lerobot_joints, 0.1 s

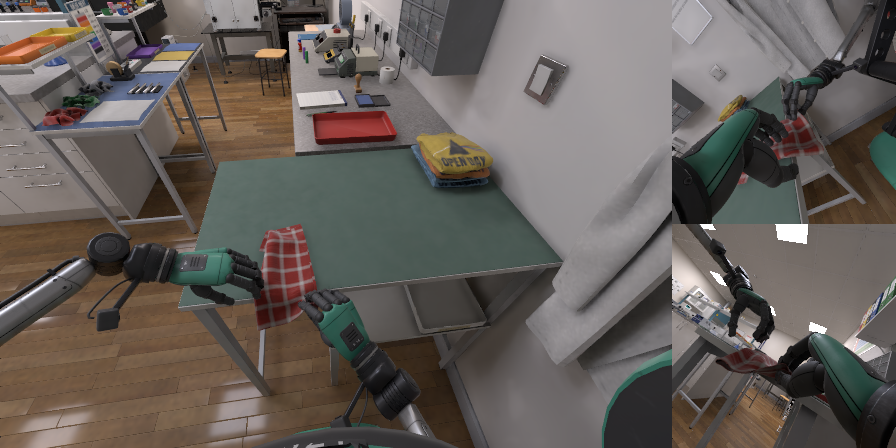R joints -29 0 -15 101 138 -37 -147, 356 9 904, 74 52 -41, 34 24 91, 0, tips 16 43 123, 22 55 125, 4 54 124, -13 49 122, -28 51 109. L joints 24 57 -41 103 112 -59 -76, 378 133 939, 0 -35 -94, 0 94 -35, 44, tips 15 -17 124, 21 -77 125, 4 -76 125, -13 -76 122, -28 -78 110. Torso joints 364. Base. Head -8 45. Camera 92 -12 1423, 68 -10 -73, -14 -99 0
{"right_j1.pos": -29.0, "right_j2.pos": -0.3, "right_j3.pos": -14.6, "right_j4.pos": 101.0, "right_j5.pos": 137.8, "right_j6.pos": -36.8, "right_j7.pos": -147.1, "right_grip.pos": 0, "right_thumb_x.pos": 16.0, "right_thumb_y.pos": 42.6, "right_thumb_z.pos": 122.7, "right_index_x.pos": 22.1, "right_index_y.pos": 54.9, "right_index_z.pos": 125.4, "right_middle_x.pos": 3.7, "right_middle_y.pos": 53.6, "right_middle_z.pos": 124.4, "right_ring_x.pos": -12.8, "right_ring_y.pos": 49.4, "right_ring_z.pos": 122.0, "right_little_x.pos": -27.9, "right_little_y.pos": 51.3, "right_little_z.pos": 109.4, "left_j1.pos": 23.9, "left_j2.pos": 56.6, "left_j3.pos": -40.9, "left_j4.pos": 103.0, "left_j5.pos": 112.4, "left_j6.pos": -59.3, "left_j7.pos": -76.1, "left_grip.pos": 46, "left_thumb_x.pos": 14.6, "left_thumb_y.pos": -17.2, "left_thumb_z.pos": 124.2, "left_index_x.pos": 20.8, "left_index_y.pos": -76.7, "left_index_z.pos": 124.9, "left_middle_x.pos": 4.2, "left_middle_y.pos": -76.3, "left_middle_z.pos": 125.2, "left_ring_x.pos": -12.7, "left_ring_y.pos": -76.4, "left_ring_z.pos": 121.7, "left_little_x.pos": -27.8, "left_little_y.pos": -77.9, "left_little_z.pos": 109.8, "t1.pos": 364.5, "forward.pos": 0.0, "left.pos": 0.0, "turn_left.pos": 0.0, "pan.pos": -8.0, "tilt.pos": 45.0}

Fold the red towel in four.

{"right_j1.pos": -29.0, "right_j2.pos": -0.3, "right_j3.pos": -14.6, "right_j4.pos": 101.0, "right_j5.pos": 137.8, "right_j6.pos": -36.8, "right_j7.pos": -147.1, "right_grip.pos": 0, "right_thumb_x.pos": 18.6, "right_thumb_y.pos": 65.5, "right_thumb_z.pos": 111.7, "right_index_x.pos": 19.6, "right_index_y.pos": 39.6, "right_index_z.pos": 119.1, "right_middle_x.pos": 4.5, "right_middle_y.pos": 48.6, "right_middle_z.pos": 122.3, "right_ring_x.pos": -12.7, "right_ring_y.pos": 49.2, "right_ring_z.pos": 121.9, "right_little_x.pos": -27.8, "right_little_y.pos": 51.3, "right_little_z.pos": 109.4, "left_j1.pos": 18.4, "left_j2.pos": 60.6, "left_j3.pos": -36.5, "left_j4.pos": 105.8, "left_j5.pos": 118.0, "left_j6.pos": -55.3, "left_j7.pos": -78.3, "left_grip.pos": 47, "left_thumb_x.pos": 14.4, "left_thumb_y.pos": -16.2, "left_thumb_z.pos": 124.5, "left_index_x.pos": 20.7, "left_index_y.pos": -76.8, "left_index_z.pos": 124.8, "left_middle_x.pos": 4.2, "left_middle_y.pos": -76.6, "left_middle_z.pos": 125.2, "left_ring_x.pos": -12.7, "left_ring_y.pos": -76.6, "left_ring_z.pos": 121.7, "left_little_x.pos": -27.8, "left_little_y.pos": -79.1, "left_little_z.pos": 109.6, "t1.pos": 364.5, "forward.pos": 0.1, "left.pos": 0.0, "turn_left.pos": 0.0, "pan.pos": -8.0, "tilt.pos": 45.0}
